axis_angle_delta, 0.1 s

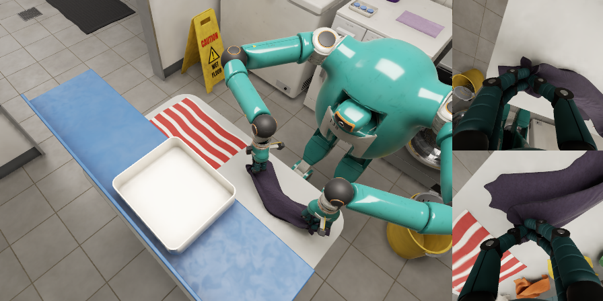R 461 -156 913, 0 1 -100, 56 83 1, 0, tips 0 -9 146, 12 3 146, -12 5 147. L 492 115 915, 0 0 -100, 40 -91 0, 0, tips 0 7 146, 12 -5 146, -12 -6 146. Base. Camera 929 112 1809, -41 -37 -83, -69 72 2

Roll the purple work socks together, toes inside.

right position: -0.7 0.0 -1.3; rotation: 0.27 -0.02 -0.96 0.1; thumb: 0.0 3.2 -2.1; index: 0.0 -2.4 -1.5; middle: 0.0 -2.4 -1.4
left position: -0.8 0.0 -1.3; thumb: 0.0 -3.2 -2.2; index: 0.0 2.3 -1.4; middle: 0.0 2.5 -1.4
base: 0.0 0.0 0.0
